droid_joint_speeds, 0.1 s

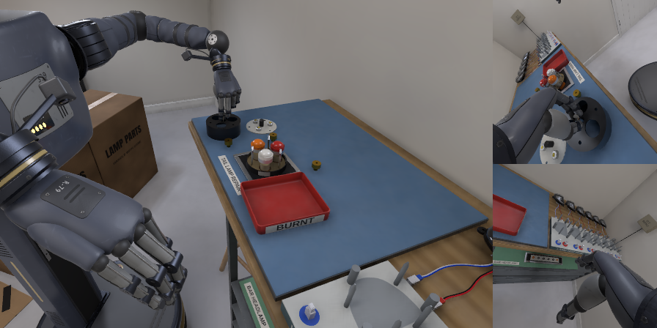R joints 69 70 -45 136 70 -95 58, 430 -262 208, 0 0 -100, 100 0 0, 96, tips 15 -12 123, 21 106 124, 4 106 125, -13 107 122, -28 104 102. L joints 104 99 -110 115 115 -61 -54, 376 383 80, 0 0 -100, -46 89 0, 6, tips 15 -36 124, 25 -56 126, 7 -58 125, -10 -42 56, -22 -42 51. Torso joints 693. Base. Camera 595 -431 497, -14 79 -59, 98 18 1

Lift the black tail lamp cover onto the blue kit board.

[0.00, 0.01, 0.00, 0.01, 0.01, 0.00, 0.00, 0.00, 0.000, 0.000, 0.000, 0.000, 0.000, 0.000, 0.000, 0.000, 0.000, 0.000, 0.000, 0.000, 0.000, 0.000, 0.000, -0.01, 0.04, 0.01, 0.04, -0.04, 0.04, 0.08, 1.00, 0.008, 0.041, 0.020, 0.001, -0.023, 0.016, -0.003, -0.029, 0.009, 0.005, -0.014, -0.007, 0.000, 0.000, 0.000, 0.000, 0.000, 0.000, 0.00]
